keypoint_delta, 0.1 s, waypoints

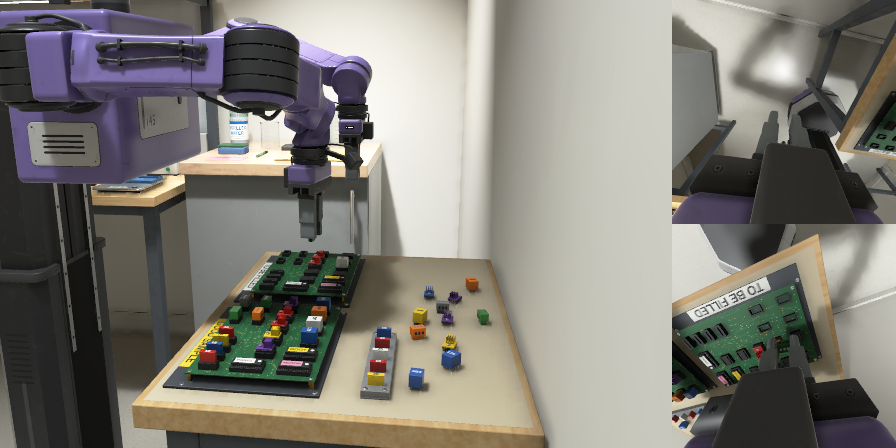R -47 286 1091, 0 100 -1, 32 1 95, 18. L 36 230 1370, 1 100 0, -14 0 -99, 19. Base. Camera 357, 0 24 97, 100 1 0

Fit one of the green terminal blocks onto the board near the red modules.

R486505514509499518492499487 L500500499501499500501499500 B500500500
